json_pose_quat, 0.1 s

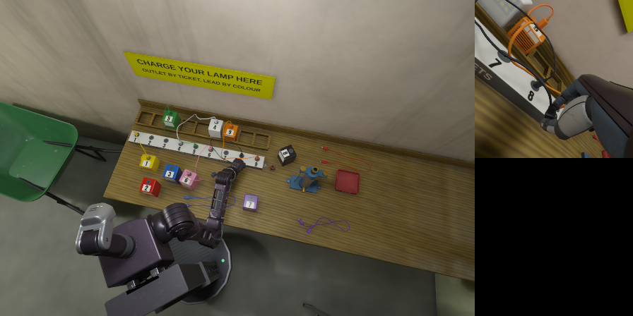R 261 -502 90, -5 -29 -96, 66 -73 18, 4, tips 14 27 104, 13 49 105, 5 38 53, -8 36 47, -18 35 42. Base. Camera -154 -293 1387, 34 -16 -93, -46 -89 -1
{"arm": {"position": [0.261, -0.502, 0.090], "rotation": [0.127, 0.928, 0.343, -0.076], "gripper": 0.004, "thumb": [0.014, 0.027, 0.104], "index": [0.013, 0.049, 0.105], "middle": [0.005, 0.038, 0.053], "ring": [-0.008, 0.036, 0.047], "little": [-0.018, 0.035, 0.042]}, "base": [0.000, 0.000, 0.000]}

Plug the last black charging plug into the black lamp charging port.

{"arm": {"position": [0.267, -0.493, 0.110], "rotation": [0.121, 0.923, 0.366, 0.012], "gripper": 0.000, "thumb": [0.015, 0.037, 0.101], "index": [0.015, 0.039, 0.102], "ring": [-0.009, 0.036, 0.046], "little": [-0.018, 0.034, 0.043]}}
